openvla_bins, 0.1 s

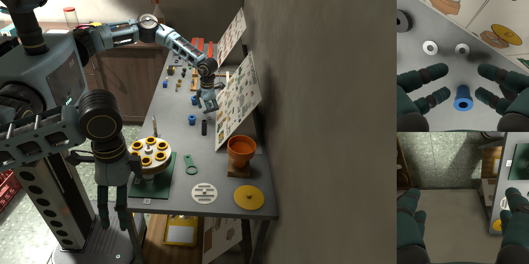R -163 141 586, 0 77 64, 6 -64 77, 112, tips 19 -66 131, 19 66 131, -19 66 131, -19 -66 131. L 36 -96 1248, -1 77 64, 46 57 -68, 32, tips 19 24 109, 19 -24 109, -19 -24 109, -19 24 109. Base. Camera 1631, 0 -77 -64

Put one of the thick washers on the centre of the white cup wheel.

128 128 128 128 128 128 255 128 128 128 128 128 128 128 128 128 128 128 128 128 128 128 128 128 128 74 128 128 128 128 128 128 128 128 128 128 128 128 128 128 128
